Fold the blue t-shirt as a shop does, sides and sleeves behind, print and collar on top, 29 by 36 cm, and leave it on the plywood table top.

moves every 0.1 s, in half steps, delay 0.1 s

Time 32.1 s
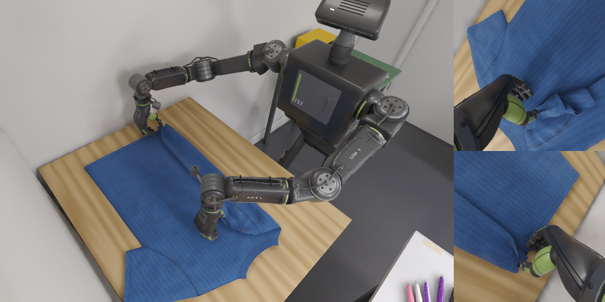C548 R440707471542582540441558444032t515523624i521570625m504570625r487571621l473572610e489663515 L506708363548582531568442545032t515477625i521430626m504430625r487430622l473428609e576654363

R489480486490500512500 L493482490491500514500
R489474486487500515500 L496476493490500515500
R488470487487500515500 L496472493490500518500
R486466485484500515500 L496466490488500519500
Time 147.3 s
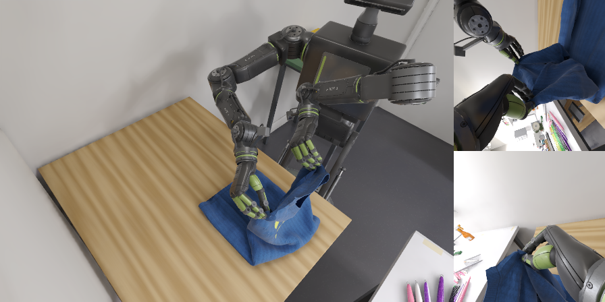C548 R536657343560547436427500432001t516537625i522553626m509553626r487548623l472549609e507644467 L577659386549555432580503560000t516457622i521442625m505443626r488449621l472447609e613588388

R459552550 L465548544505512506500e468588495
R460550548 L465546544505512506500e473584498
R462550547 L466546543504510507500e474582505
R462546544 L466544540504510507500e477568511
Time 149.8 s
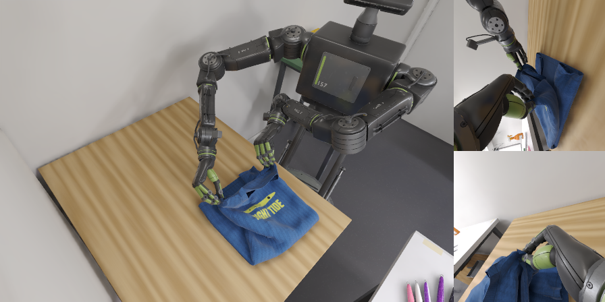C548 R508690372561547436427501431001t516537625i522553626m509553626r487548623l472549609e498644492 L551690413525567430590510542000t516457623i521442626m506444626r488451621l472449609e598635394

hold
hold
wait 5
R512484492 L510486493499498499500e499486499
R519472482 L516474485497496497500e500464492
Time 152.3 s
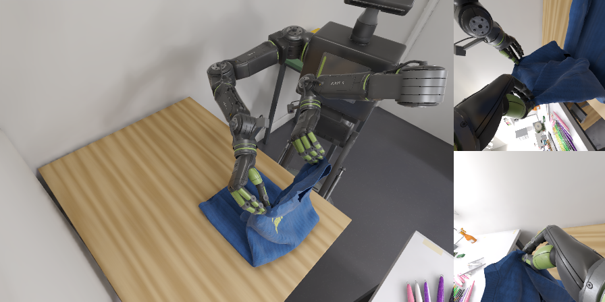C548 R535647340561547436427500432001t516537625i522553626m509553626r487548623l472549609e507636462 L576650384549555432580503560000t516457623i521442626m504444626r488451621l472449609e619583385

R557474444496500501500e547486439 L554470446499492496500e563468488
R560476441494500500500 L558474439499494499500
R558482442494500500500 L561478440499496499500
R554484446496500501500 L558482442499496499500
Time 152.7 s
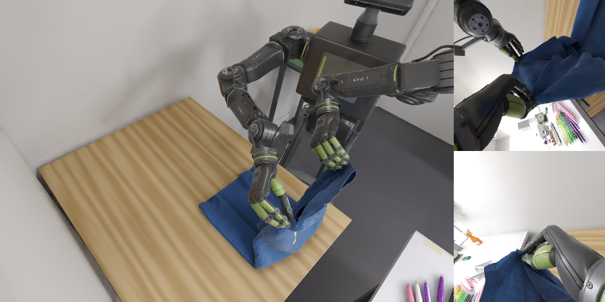C548 R546642329561546435427499431001t516537625i522553626m509553626r487548623l472549609e517633449 L586643373554552434576502564000t516457623i521442626m504444626r488451621l472449609e633574384

R545492457496500501500 L551488449
R536500466494498500500 L542496457499498499500e554500485
R529516473494498500500 L536510466
R525530477493498501500e536504477 L529526473497500497500
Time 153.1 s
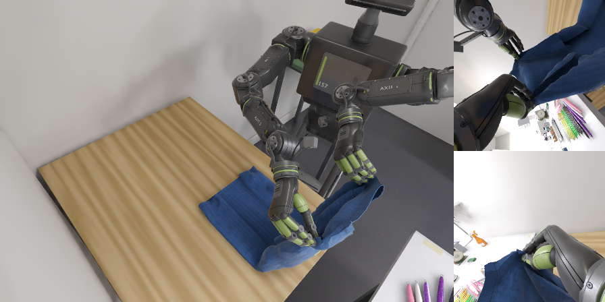C548 R557639318561544434428496431001t516537625i522553626m509553626r487548623l472549609e528632440 L598640361556552435575502566000t516457623i521442626m504444626r488451621l472449609e648574379

R520542481e532502481 L525540477e514536474
R516542485496500501500e529504484 L522546479
R513544488496500501500e529510487 L517548484
R512538492496498501500 L514544489
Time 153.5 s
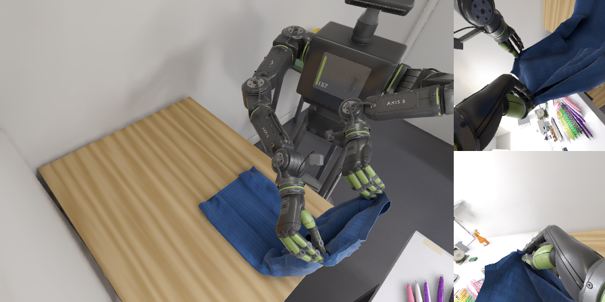C548 R562648311562542433429493430001t516537625i522553626m509553626r487548622l472549609e535633436 L605648353557550435575502566000t516457623i521442626m504444626r488451621l472449609e652580374

R507522499 L507526496497500500500
hold
hold
hold
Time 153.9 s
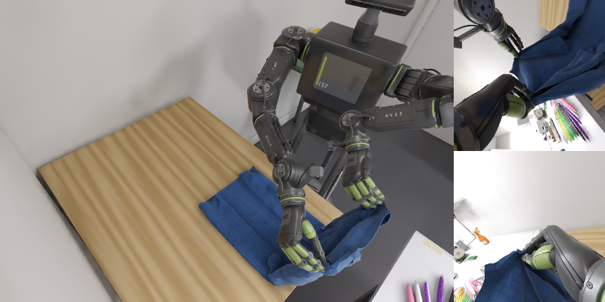C548 R564654309562541433430492429001t516537625i522553627m509553626r487548622l472549609e539635435 L607655351557549434575503566000t516457623i521442626m504444626r488451621l472449609e652583372

hold
L500498503
hold
L498498504
hold
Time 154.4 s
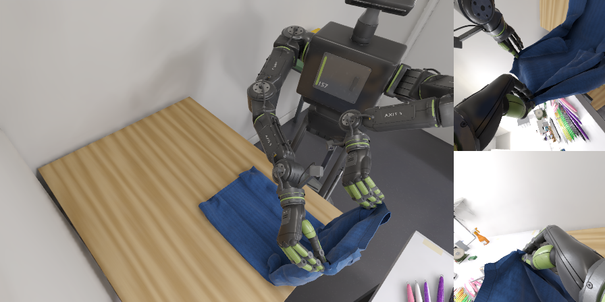C548 R564654309562541433430492429001t516537625i522553626m509553626r487548622l472549609e539635435 L607655351556549434575503566000t516457623i521442626m504444626r488451621l472449609e652583372

hold
hold
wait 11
R488494517 L487494515
R476492530501500499500 L472490529
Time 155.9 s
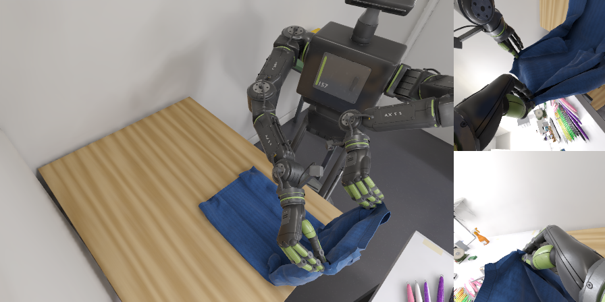C548 R564654310562541433430492429001t516537625i522553626m509553626r487548622l472549609e539635435 L607655351557549434575503566000t516457623i521442626m504444626r488451621l472449609e651583372

R468492539503502497500 L462488541501500499500
R465492544 L459490544
R462494547501500499500 L456492547e446498515
R460496548504500499500 L455496551501500501500e441500519
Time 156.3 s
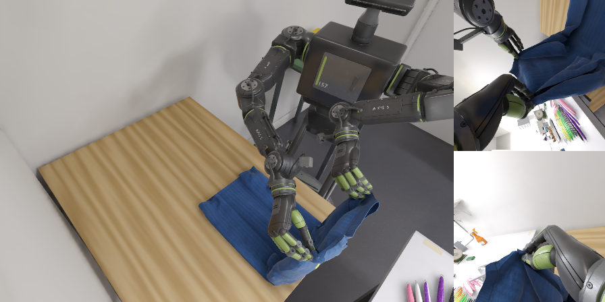C548 R559653315562541433429493430001t516537625i522553627m509553626r487548622l472549609e529637441 L601654357557550434575502566000t516457623i521442626m504444626r488451621l472449609e643583374

R456500552506500497500e448492541 L452500554503502503500e440504521
R452504557504502499500e446490545 L450506558501504501500
R449508557504502499500e450496549 L447510561501506501500
R450512558506502500500 L446516559503506503500
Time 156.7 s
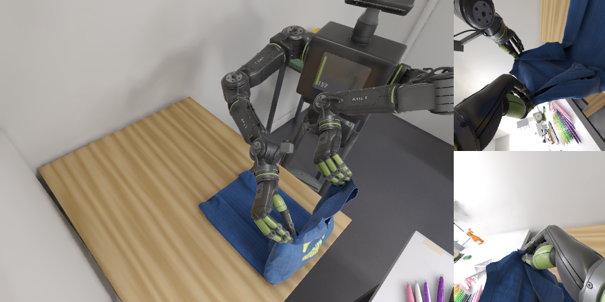C548 R548653327561543434428496431001t516537625i522553626m509553626r487548622l472549609e517637450 L589654370555551434576502565000t516457623i521442626m504444626r488451621l472449609e629584379

R449516559506502497500 L449518557503506503500
R450520558504500499500 L453520555503508503500
R453522555503500500500 L456522552504510504500
R457522551503500500500 L459524547505510506500e463544507
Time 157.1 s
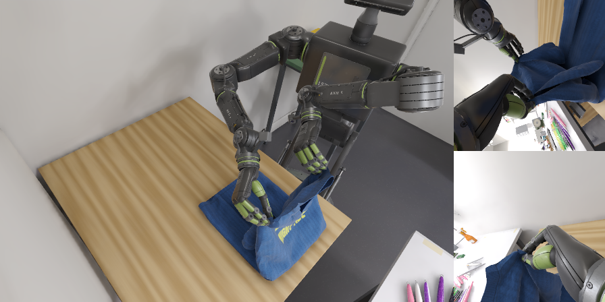C548 R536657339561545434427499432001t516537625i522553626m509553626r487548622l472549609e508638463 L577658382551553432579502561000t516457623i521442626m504444626r488451621l472449609e616589385

R459526547 L463526543505510506500e472568491
R462530544501500501500 L468528539505510506500e475574491
R466532540 L472528535503510506500e477564497
R471528536 L475526532503508506500e480550502
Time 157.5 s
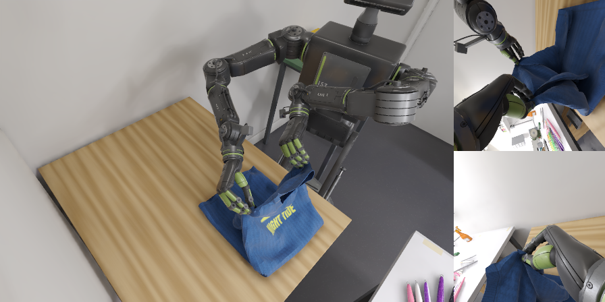C548 R527662349561545435427500432001t516537625i522553626m509553626r487548622l472549609e502640473 L569664391545557431583502556000t516457623i521442626m504444626r488451621l472449609e609601385

R475526532501500501500 L479522528504506504500e484542504
R479522528 L484518521503506503500
R490512515 L494510511
L501502504
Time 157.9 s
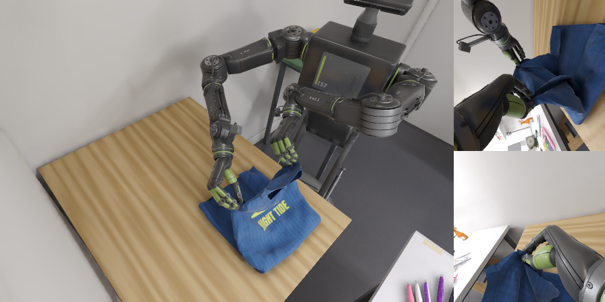C548 R520669357560546435427500432001t516537625i522553626m509553626r487548622l472549609e500641480 L563670398538561430586504551000t516457623i521442626m504444626r488451621l472449609e605610386

L503500500
hold
hold
hold
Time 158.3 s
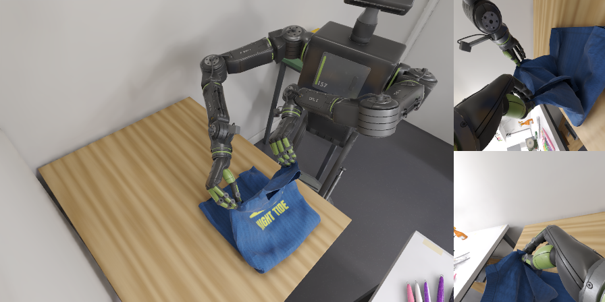C548 R519670357560547435427500432001t516537625i522553626m509553626r487548622l472549609e500641481 L562670398538561430586504550000t516457623i521442626m504444626r488451621l472449609e605610386

R506496500 L504498502
R507496499 L506498500
hold
hold
hold
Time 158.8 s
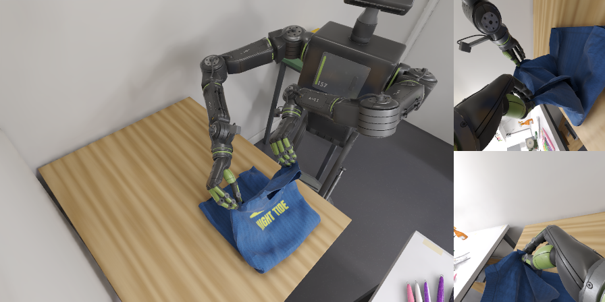C548 R520670357560547435427500432001t516537625i522553626m509553626r487548622l472549609e500641480 L563671398538561430586504550000t516457623i521442626m504444626r488451621l472449609e605610386

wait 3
R497506508 L497504508500502503500
R488514517 L488512517501504504500e490522507
R479520525 L481520523503506506500e487532510
R477524528 L478524526503506506500e486538511
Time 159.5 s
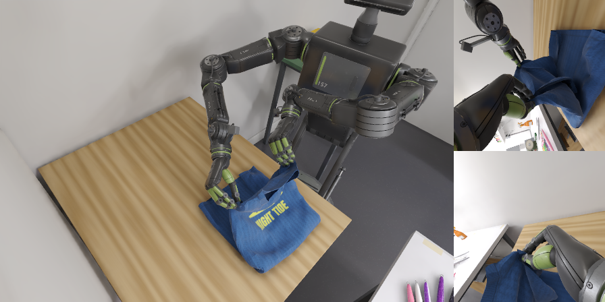C548 R518671358560547435427500432001t516537625i522553626m509553626r487548622l472549609e499641482 L561672400536561430587505549000t516457623i521442626m504444626r488451621l472449609e604612387

R475528529 L478528529504506507500e487542510
R474532530 L476532530504508507500e485548514
R474538533501498501500 L474538530504508507500e490560512
R472538535 L474538530505508509500e491566517
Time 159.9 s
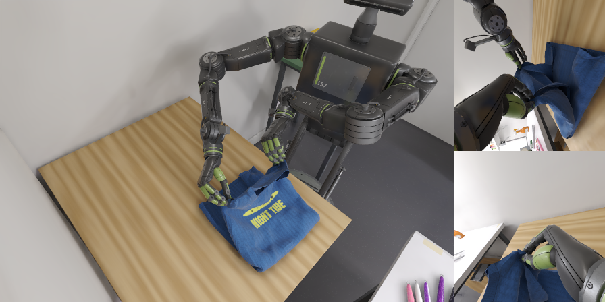C548 R512678364560547435427500432001t516537625i522553626m509553626r487548622l472549609e498641487 L555679406530565430589508545000t516457623i521442626m504444626r488451621l472449609e600621390

R471536533 L475538532505508509500e495564515
R474542533 L476542530505508509500e498570518
R478542532 L478542529505508509500e502568517
R478538529 L479542528505508509500e502560520
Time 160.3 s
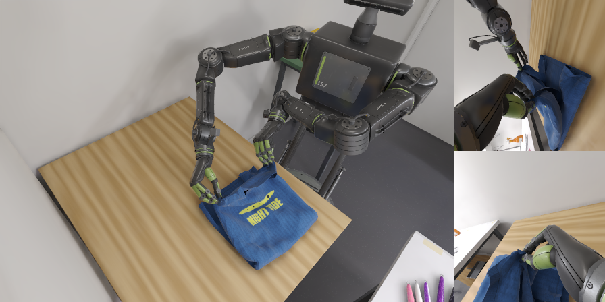C548 R506688371561547436427500431001t516537625i522553626m509553626r487548622l472549609e497638490 L549688413522569431591511540000t516456623i521442626m504444626r488451621l472449609e599636393

R482538525 L482538522504506507500e504550519
R484534521 L485534519505504506500e507548516
R488530519 L488530517504504504500e508544514
R491524517 L491524514504504504500e510542513
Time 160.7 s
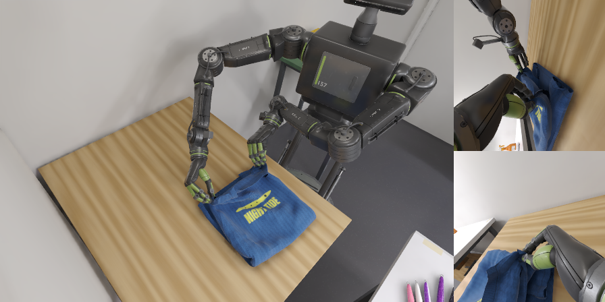C548 R501696377561547436427500431001t516537625i522553626m509553626r487548622l472549609e497639490 L544697418516573433592514537000t516456623i521442626m504444626r488451621l472449609e600648397

R495512510 L495512510e507524507
Le503508503
hold
hold
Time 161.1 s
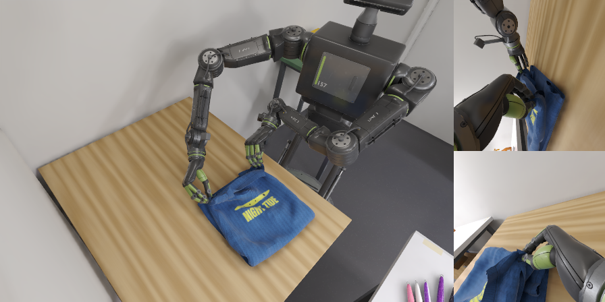C548 R499700379561547436427500431001t516537625i522553626m509553626r487548622l472549609e497640491 L542700420513574434592515536000t516456623i521442626m504444626r488451621l472449609e602653399

hold
R503496500
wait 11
R501498501 L501500501
R498500504 L500502503e503512506
R497502508499500499500 L498504504e503518509
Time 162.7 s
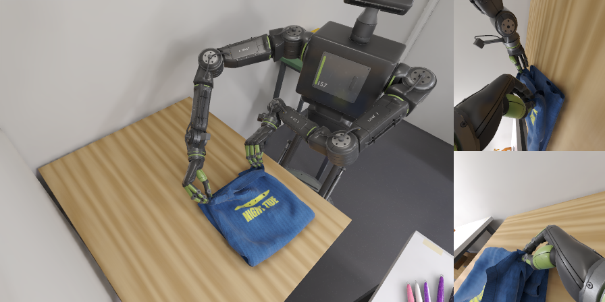C548 R499700379561547436427500431001t516537625i522553626m509553626r487548622l472549609e497640490 L542701420513574434592515536000t516456623i521442626m504444626r488451621l472449609e602653399

R495502510497502497500 L497504506e501516510
R494502508497502497500 L497504508500500500500e500516514
R494502508496500498500 L498504507e501514513
R496502507 L498506504e501512510
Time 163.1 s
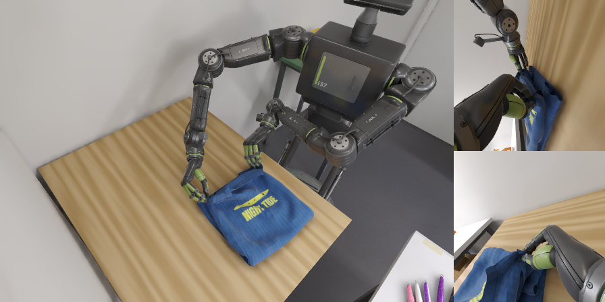C548 R497701380561545435427500432001t516537625i522553626m509553626r487548622l472549609e497640491 L541702422514574434592515536000t516456623i521442626m504444626r488451621l472449609e602657401

R497502508499500499500 L497506506501500499500e500512511
R496502507497500497500 L498506507e500514511
R494502508 L498504507e501514513
R496502507499500499500 L497504506e501512513
